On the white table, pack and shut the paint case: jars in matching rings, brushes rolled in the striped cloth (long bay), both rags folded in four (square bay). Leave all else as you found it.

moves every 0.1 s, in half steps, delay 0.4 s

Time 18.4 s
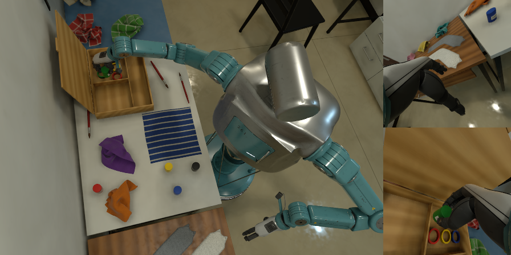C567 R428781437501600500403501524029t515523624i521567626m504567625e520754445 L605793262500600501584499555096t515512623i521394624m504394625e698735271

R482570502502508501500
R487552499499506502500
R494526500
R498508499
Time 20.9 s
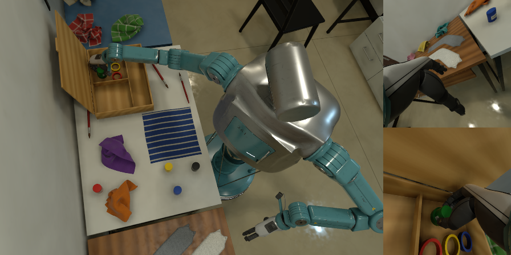C567 R420806446500600500406500535029t515523624i521566625m504567625e515756438 L605793262500600501584499555096t515512623i521394624m504394625e698735271

Rt500508499i500494499m500498500
Rt500501500i500499500m500499500
Rt500499500i500501500m500501500
Rt500499500i500502500m500502500
Rt500498500i500502500m500503500
Rt500498500i500503500m500503500
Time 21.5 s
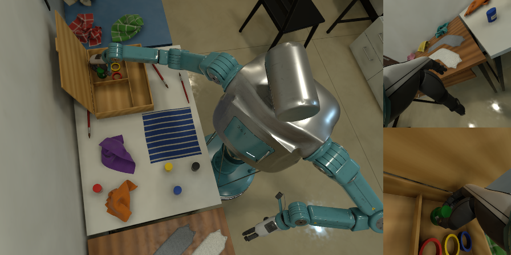C567 R420806446500600500406500535030t515522624i521567626m504567625e515756438 L605793262500600501584499555096t515512623i521394624m504394625e698735271

Rt500495500i500507500m500506500
Rt500497500m500506500
Rt500499500
hold
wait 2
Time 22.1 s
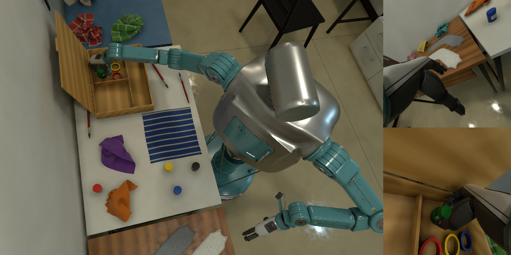C567 R420806446500600500406500535042t515517624i521574626m504574625e515756438 L605793262500600501584499555096t515512623i521394624m504394625e698735271

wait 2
R503476499t500497500i500504500m500504500
R503448497t500491500i500509500m500509500
R505422493t500490500i500510500m500510500
R510414485
R521430461501494498500
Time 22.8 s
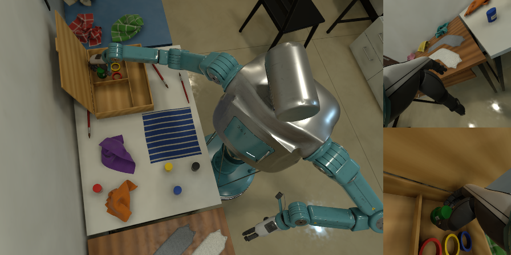C567 R420804446500600500406500535044t515517624i521576626m504576625e516756439 L604793262500600501584499555096t515512623i521394624m504394625e698735271

R533456436501486498500
R542478418500478500500
R545488412500470500500
R545496410500470500500
